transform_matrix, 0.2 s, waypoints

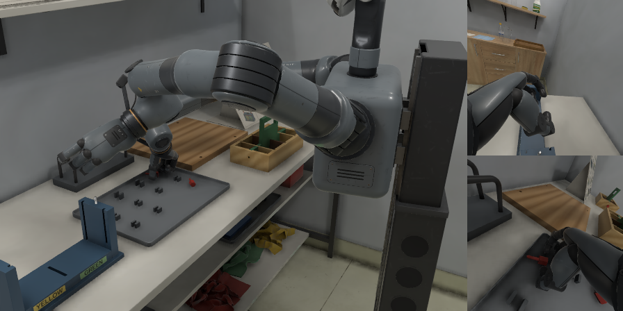R 647 -145 6, 24 3 -97, -7 -100 -5, 16, tips 17 24 107, 26 69 109, 6 44 75, -13 40 67. L 605 323 273, 76 -6 -64, -7 -100 1, 18, tips 17 -22 108, 26 -70 109, 6 -44 75, -13 -40 67. Base. Camera 14 1125 708, 26 -87 -41, -96 -29 1
right matrix: 0.967 -0.072 0.243 0.647 -0.083 -0.996 0.034 -0.145 0.240 -0.053 -0.969 0.006; gripper: 0.016; thumb: 0.017 0.024 0.107; index: 0.026 0.069 0.109; middle: 0.006 0.044 0.075; ring: -0.013 0.040 0.067
left matrix: 0.644 -0.072 0.762 0.605 -0.038 -0.997 -0.061 0.323 0.764 0.010 -0.645 0.273; gripper: 0.018; thumb: 0.017 -0.022 0.108; index: 0.026 -0.070 0.109; middle: 0.006 -0.044 0.075; ring: -0.013 -0.040 0.067
base: 0.000 0.000 0.000

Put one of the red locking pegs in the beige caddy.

right matrix: 0.968 -0.078 0.240 0.646 -0.087 -0.996 0.027 -0.146 0.237 -0.047 -0.970 0.004; thumb: 0.018 0.024 0.107
left matrix: 0.646 -0.062 0.761 0.605 -0.038 -0.998 -0.049 0.323 0.762 0.003 -0.647 0.273; thumb: 0.018 -0.023 0.107
